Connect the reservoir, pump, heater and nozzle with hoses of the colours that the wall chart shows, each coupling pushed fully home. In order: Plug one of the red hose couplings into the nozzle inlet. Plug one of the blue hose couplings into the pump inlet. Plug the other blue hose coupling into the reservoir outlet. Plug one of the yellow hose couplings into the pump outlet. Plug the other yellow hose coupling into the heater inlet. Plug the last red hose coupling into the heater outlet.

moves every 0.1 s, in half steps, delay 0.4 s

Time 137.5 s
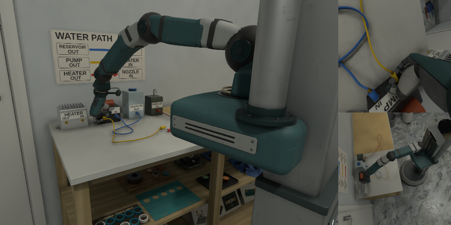C515 R423579508519575563433557453008t519531606i518562608m507545563e488481439

R505488486
R502494493m500500501
hold
hold
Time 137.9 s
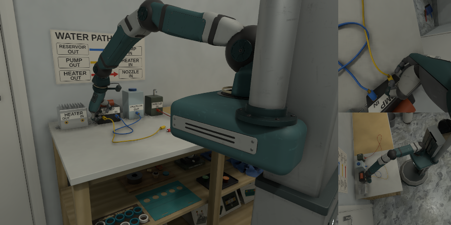C515 R425574503518575564434557451015t518526607i517568608m507543572e489472436

R514482482502506506500i500499500
R531468464504512512500t500501500m500500501
R564462459506524521500
R596474467507536525500
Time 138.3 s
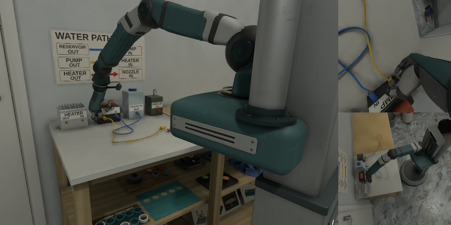C515 R425573502518575564435558451014t518526606i517568608m507543574e489470436

R616492484506542528500
R623504499506544528500
R625512505505544526500
R626514510506544528500
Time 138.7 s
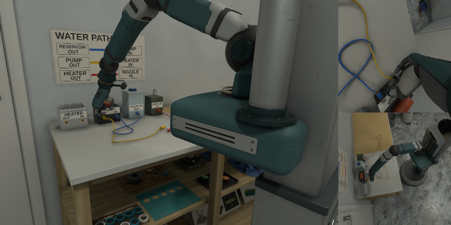C515 R434567495518575564424552461013t518527606i517567608m507543574e494457432

R627514509506546528500
R627514509506546528500
R627516511507546530500
R621524511510546530500
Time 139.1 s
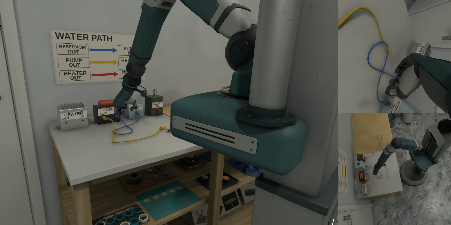C515 R459568494522576561407535490013t518527606i517567608m507543574e506444431

R589534508509536526500
R552542506507524520500
R522536506504512512500
R510522503502506506500
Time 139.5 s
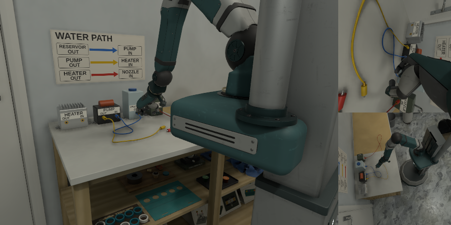C515 R484571496525578557404514523013t518527606i517567608m507543574e515441435

R504508502
hold
hold
hold
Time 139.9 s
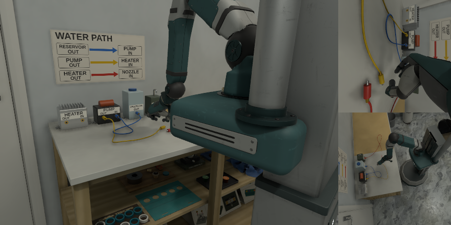C515 R493578496523579556407501538013t518527606i517567608m507543574e517447443

R500500500
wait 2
R500510500
R502518499
R502524499
R502522499
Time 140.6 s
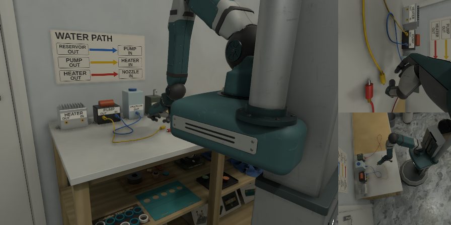C515 R493579496523579557407500538013t518527606i517567608m507543574e517448444

R500518500
R500516500
R498512501
R497510502
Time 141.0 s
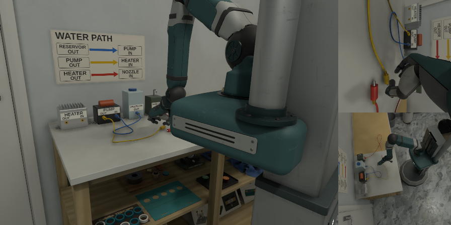C515 R494583496523579557408500538013t518527606i517567608m507543574e516451445

R496510501
R496510501
R498508501
hold
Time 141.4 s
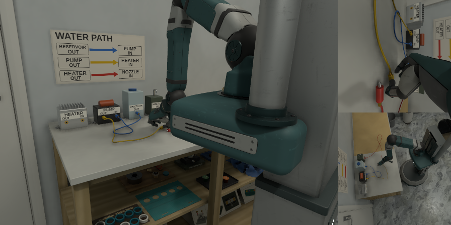C515 R494586496523579557408500538013t518527606i517567608m507543574e515454447

R500502500
hold
hold
Rt500504500i501495500
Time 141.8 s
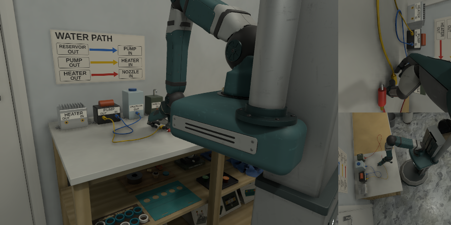C515 R493587497523579557407500538013t518527606i517567608m507543574e515456448

hold
hold
Rt500503500i500495500
Ri500495500
